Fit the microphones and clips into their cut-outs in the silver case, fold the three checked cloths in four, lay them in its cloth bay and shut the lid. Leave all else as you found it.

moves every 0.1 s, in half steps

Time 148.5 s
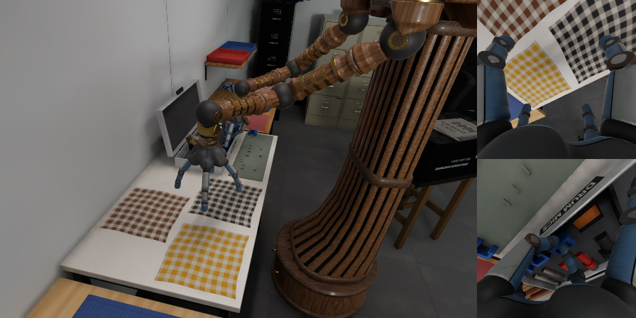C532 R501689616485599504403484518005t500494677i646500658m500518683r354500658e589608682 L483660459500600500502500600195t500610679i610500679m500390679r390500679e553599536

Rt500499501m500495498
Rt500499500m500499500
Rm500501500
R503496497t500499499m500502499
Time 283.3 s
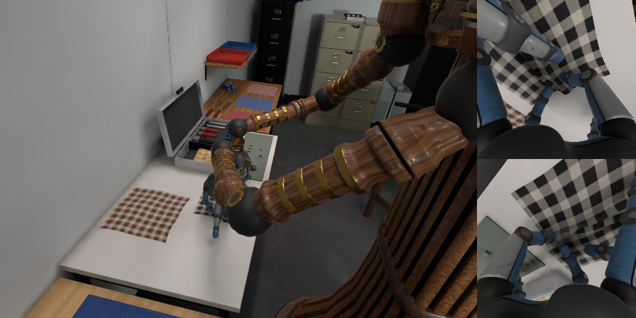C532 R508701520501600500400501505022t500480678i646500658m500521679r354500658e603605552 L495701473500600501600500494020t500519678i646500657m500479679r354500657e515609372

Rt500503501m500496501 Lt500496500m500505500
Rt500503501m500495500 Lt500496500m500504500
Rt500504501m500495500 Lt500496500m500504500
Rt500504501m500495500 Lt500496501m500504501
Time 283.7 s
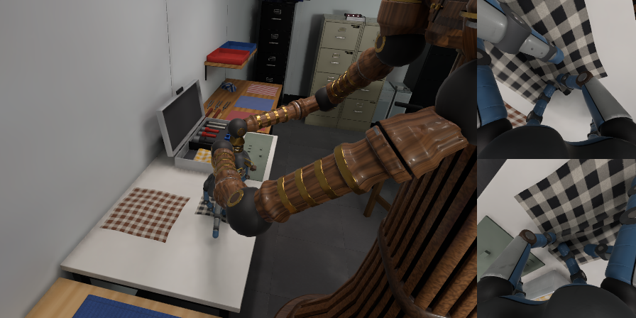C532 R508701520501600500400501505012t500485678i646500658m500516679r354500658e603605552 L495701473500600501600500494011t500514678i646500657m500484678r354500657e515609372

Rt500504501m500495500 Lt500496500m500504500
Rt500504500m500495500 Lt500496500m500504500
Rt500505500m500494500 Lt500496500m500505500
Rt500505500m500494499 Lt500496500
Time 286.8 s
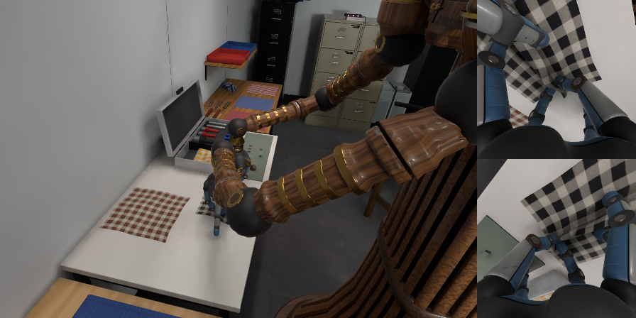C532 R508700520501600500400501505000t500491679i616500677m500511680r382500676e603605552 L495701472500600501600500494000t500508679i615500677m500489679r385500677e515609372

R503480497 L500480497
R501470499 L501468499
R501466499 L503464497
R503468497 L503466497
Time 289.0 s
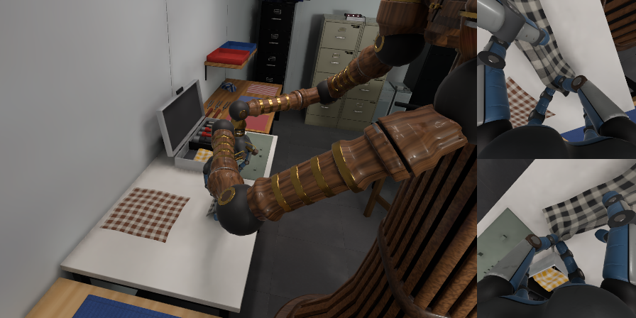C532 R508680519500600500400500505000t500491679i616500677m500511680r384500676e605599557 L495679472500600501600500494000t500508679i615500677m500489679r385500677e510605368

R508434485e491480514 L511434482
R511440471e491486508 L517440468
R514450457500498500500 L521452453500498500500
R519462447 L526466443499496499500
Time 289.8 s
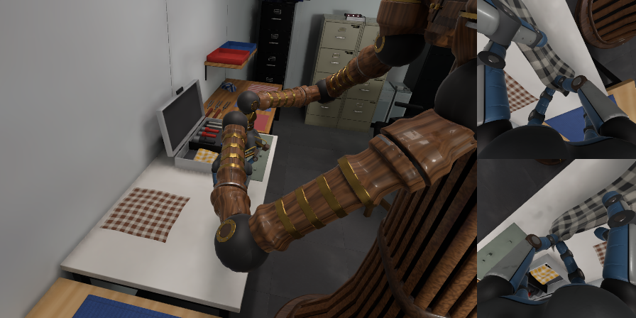C532 R515665499499600500400499502000t500491679i616500677m500511680r384500676e602599557 L504665451499600501600501498000t500508679i615500677m500489679r385500677e511608348

R522502444499496499500 L527504444499496499500
R519502453 L524504453
R515502467 L517502465e502498476
R509500478 L509500478497498500500e491488484
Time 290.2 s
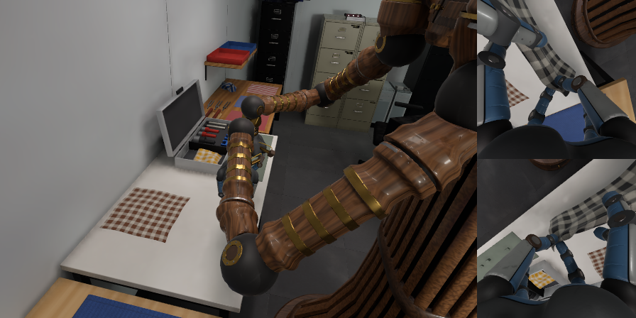C532 R519666490500600500400500501000t500491679i616500677m500511680r384500676e601602555 L509666442499600501600501500000t500508679i615500677m500489679r385500677e514611339

R506498489500498500500 L506500489e492490494
L504500496499500499500
hold
hold
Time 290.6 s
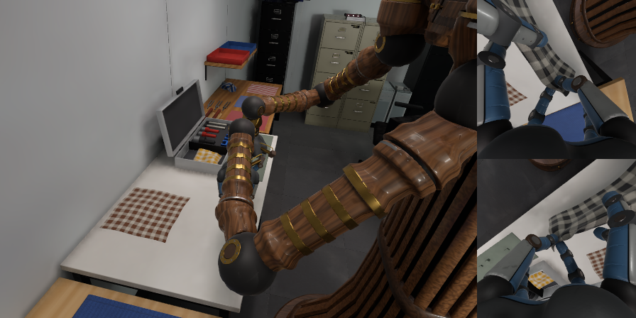C532 R519666489500600500400500500000t500491679i616500677m500511680r384500676e600602555 L509666441500600500600500500000t500508679i615500677m500489679r385500677e514610338

hold
hold
hold
hold
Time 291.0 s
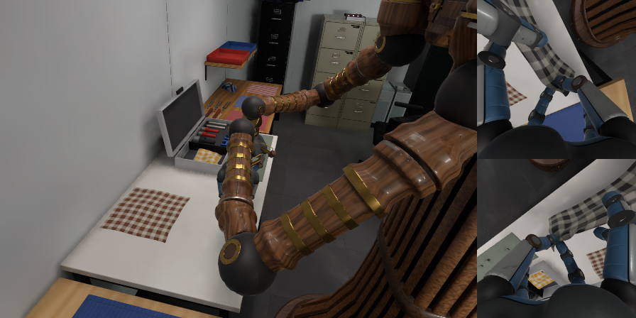C532 R519666489500600500400500500000t500491679i616500677m500511680r384500676e600602555 L509666441500600500600500500000t500508679i615500677m500489679r385500677e514610338

hold
hold
hold
hold
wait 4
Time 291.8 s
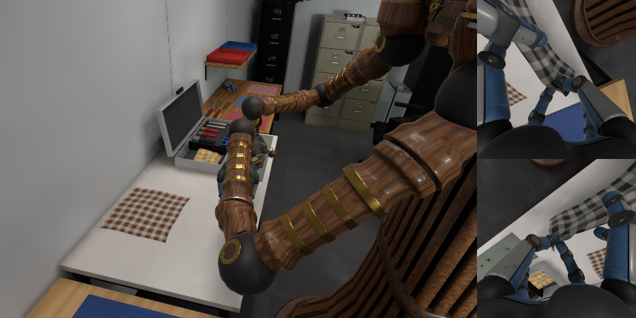C532 R519666489500600500400500500000t500491679i616500677m500511680r384500676e600602555 L509666441500600500600500500000t500508679i615500677m500489679r385500677e514610338

R500504497500500497500 L499504496500500497500
R496512498502500493500 L496510498502500493500
R493520498502500487500 L492518500500500489500
R489526500501500483500 L489526500499500484500
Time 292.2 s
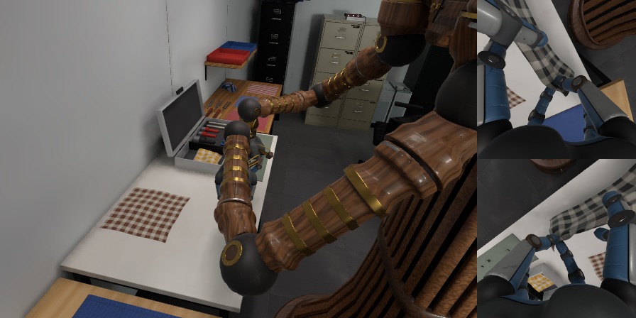C532 R518668489505600500400505500000t500491680i616500677m500511680r384500676e596602553 L508668441505600500600495500000t500508679i615500677m500489679r385500677e514610338

R481532504501500480500 L482532501499498479500
R476536503501500477500e433496481 L474536502501498475500
R470532503501500475500e416478486 L467532503501500475500
R463526504501500475500m500468478e406464487 L463526504501500475500
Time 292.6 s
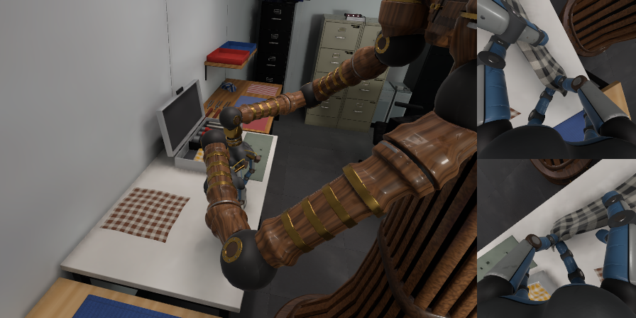C532 R514676491523597500403523500000t500491680i616500677m500511680r384500676e582601550 L503676442523597499597477500000t500508679i615500677m500489679r385500677e514611342

R457520507499500476500e410470477 L459520506502500476500
R457514507501500480500 L457516507502500479500
R459514506500500489500 L459514506
R462516506 L460516504
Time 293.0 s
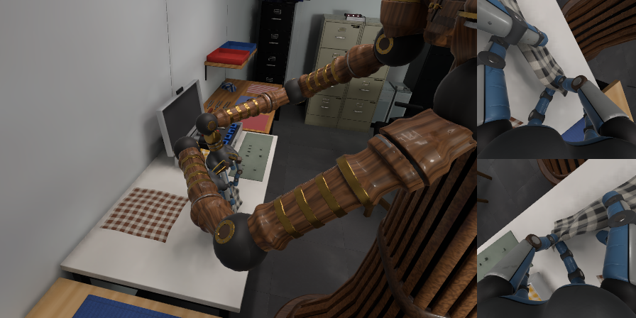C532 R504680492538592500408538500000t500491680i616500677m500511680r384500676e566596544 L494680444538592500592462500000t500508679i615500677m500489679r385500677e510607349

R463518507 L463518504
R463520507 L464520506e483482529
R464522506 L462522506e485480531
R464524506 L462524506e489484535
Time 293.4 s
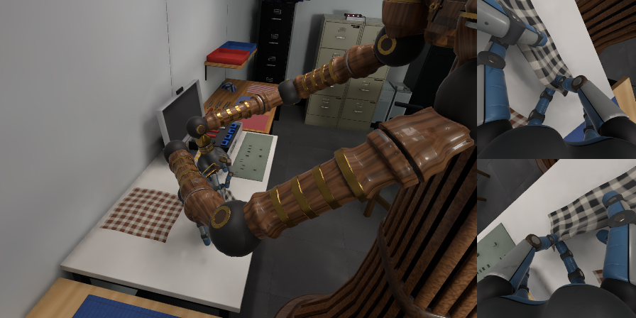C532 R495685494538592500408538500000t500491680i616500677m500511680r384500676e560596540 L485685446538593500593462500000t500508679i615500677m500489679r385500677e508604355

R464528506 L466526504e492486535
R466526504 L466526504
R466526504 L466526504
R467526506 L466526504
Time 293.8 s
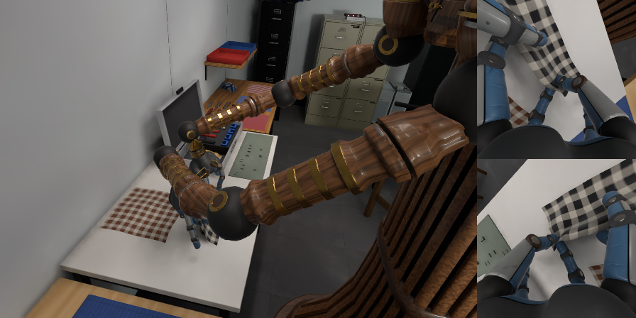C532 R487692496538592500408538500000t500491680i616500677m500510679r384500676e553596534 L477692448538593500593462500000t500508679i615500677m500489679r385500677e506601363

R467528506 L466526504
R467526506 L467526506
R469518505 L472518505
R473510503 L474510502
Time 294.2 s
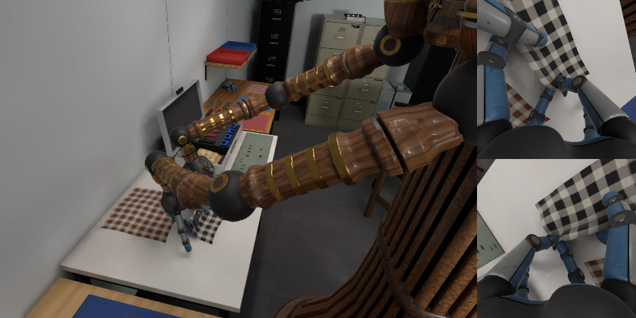C532 R479698498538592500408538500000t500491680i616500677m500510679r384500676e547596527 L469697449538593500593462500000t500508679i615500677m500489679r385500677e506598373

R480504502 L480504502
R487500501 L487500501
R496498498501500501500
hold
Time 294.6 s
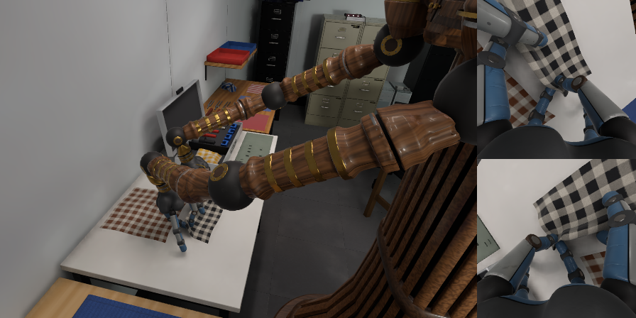C532 R476699498538593500407538500000t500491680i616500677m500510679r384500676e544595524 L466698450537593500593463500000t500508679i615500677m500489679r385500677e506596377

hold
hold
Rt500519487i503500499m500472481r498500499 Lt500482488i503500498m500527482r497500498
Rt500507493i515500492m500487490r487500494 Lt500494494i515500492m500512491r485500492
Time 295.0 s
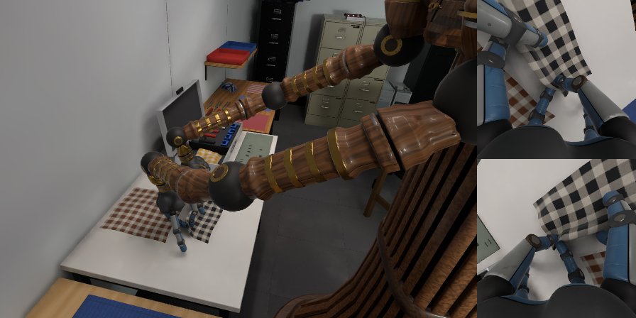C532 R476699498538593500407538500000t500491680i617500677m500510679r383500676e544595524 L466698450537593500593463500000t500508679i617500676m500489679r383500676e506596377

Rt500492498i521500488m500505497r478500487 Lt500508499i517500490m500495498r478500488
Rt500488500i520500487m500512500r479500487 Lt500513500i522500486m500489500r479500487
Rt500487501i516500489m500514501r484500489 Lt500514501i519500486m500487501r484500488
Rt500493501i512500491m500510502r489500491 Lt500508501m500490502r494500495
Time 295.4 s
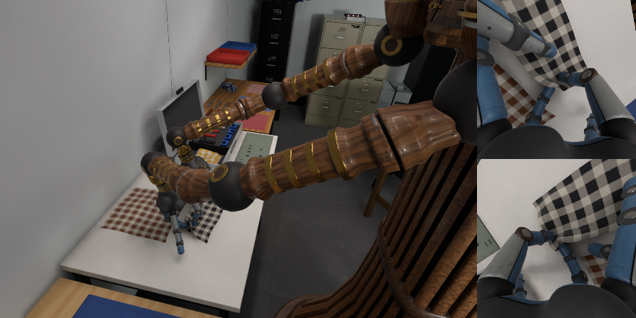C532 R476699498538593500407538500023t500478679i641500662m500521678r358500661e544595524 L466698450537593500593463500022t500522678i641500661m500480678r362500665e506596377

Rm500503501 Lm500496501
Rt500501500 Lt500499500i503500498r497500497
Lt500499500m500501500r495500496
Lm500501500
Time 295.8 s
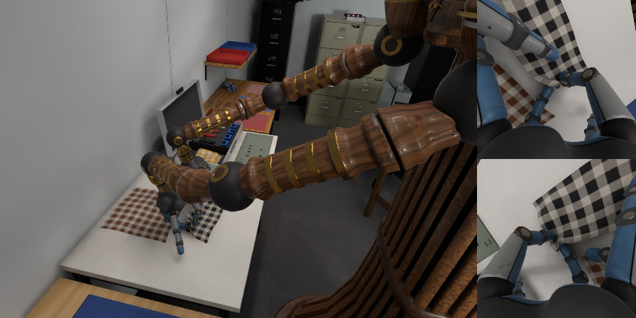C532 R476699498538593500407538500024t500478679i645500659m500522679r354500657e544595524 L466698450537593500593463500024t500522679i647500657m500478679r360500663e506596377

R500496500e486492491 L500498497r495500496
R494496500i502500498e481490488 L496498498r495500496
R490496501 L492496500
R486496502 L486496500r497500497
